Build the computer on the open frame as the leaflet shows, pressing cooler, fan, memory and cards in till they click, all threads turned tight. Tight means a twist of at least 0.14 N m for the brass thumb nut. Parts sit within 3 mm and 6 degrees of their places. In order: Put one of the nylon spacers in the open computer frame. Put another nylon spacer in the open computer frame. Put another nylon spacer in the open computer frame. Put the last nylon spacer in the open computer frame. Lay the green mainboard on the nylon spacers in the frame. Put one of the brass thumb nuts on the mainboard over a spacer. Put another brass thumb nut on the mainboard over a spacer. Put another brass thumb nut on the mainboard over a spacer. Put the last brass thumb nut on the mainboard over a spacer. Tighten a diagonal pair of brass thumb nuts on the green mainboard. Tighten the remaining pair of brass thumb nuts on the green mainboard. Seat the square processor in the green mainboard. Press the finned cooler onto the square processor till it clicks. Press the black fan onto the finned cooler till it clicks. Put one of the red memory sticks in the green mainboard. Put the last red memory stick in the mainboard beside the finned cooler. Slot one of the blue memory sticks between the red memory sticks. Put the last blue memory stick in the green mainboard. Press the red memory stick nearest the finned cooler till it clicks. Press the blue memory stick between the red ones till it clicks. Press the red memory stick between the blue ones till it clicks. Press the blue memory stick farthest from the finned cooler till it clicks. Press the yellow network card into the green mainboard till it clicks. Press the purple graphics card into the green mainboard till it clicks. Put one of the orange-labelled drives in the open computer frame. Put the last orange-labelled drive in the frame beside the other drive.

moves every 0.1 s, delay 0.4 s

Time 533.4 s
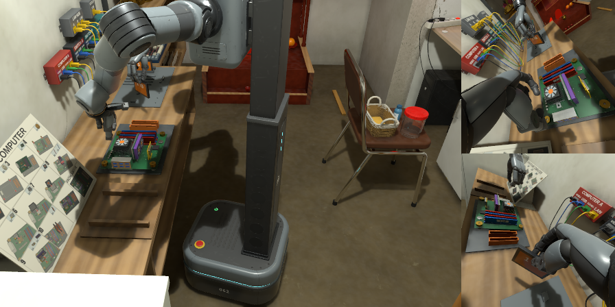C536 R401678622507598483436491424003t517538623i524558625m506557624r486543556e494628685 L395679522498600499522500402016t517476608i526431609m506456575r487460566e444569453

R505499470500481500500
R505499470500481500500
R505500470499481500500
R505503471499482500500
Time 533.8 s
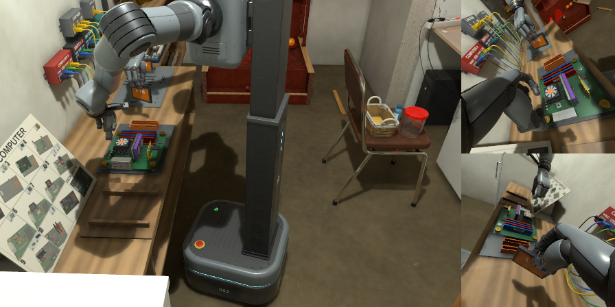C536 R404678609511598486461491408003t517538623i524558625m506557624r486543556e484630682 L395679522498600499522500402016t517476608i526431609m506456575r487460566e444569453

R505510475500484500500
R504517479500487500500
R502519488500493500500
R501516496
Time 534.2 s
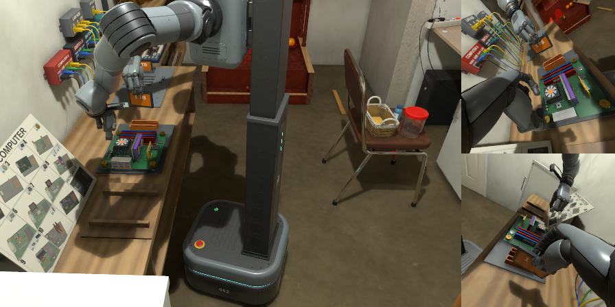C536 R406678596515598489488491401003t517538623i524558625m506557624r486543556e473632676 L395679521498600499522500402016t517476608i526431609m506456575r487460566e444569453

R501509500500500500500
hold
hold
hold
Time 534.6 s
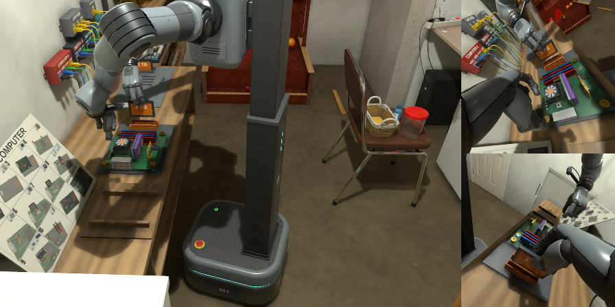C536 R407685588517598492503491400003t517538623i524558625m506557624r486543556e466634670 L395679521498600499522500402016t517476608i526431609m506456575r487460566e444569453

hold
hold
R500499501
hold
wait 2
